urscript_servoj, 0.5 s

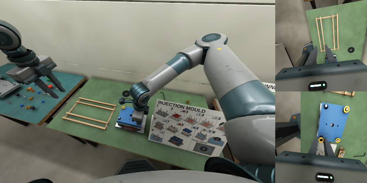R joints 98 18 -112 134 -99 71 47, 376 -41 1005, 0 0 -100, 94 -34 0, 24. L joints 120 66 -106 122 -74 93 -54, 475 359 1197, 0 0 -100, 94 -33 0, 33. Torso joints 819. Base. Camera 134 -6 1543, 67 -7 -74, -10 -100 0
servoj([1.7052, 0.3058, -1.9494, 2.3469, -1.7242, 1.2429, 0.8144]) # right
rq_move(208) # right
servoj([2.0862, 1.1438, -1.8431, 2.1314, -1.2898, 1.6253, -0.9426]) # left
rq_move(190) # left
set_torso([0.819])
set_base([0.000, 0.000, 0.0000])

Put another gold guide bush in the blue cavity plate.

servoj([1.6834, 0.3069, -1.9647, 2.3430, -1.7559, 1.2411, 0.8183]) # right
rq_move(252) # right
set_base([0.000, 0.000, 0.0001])
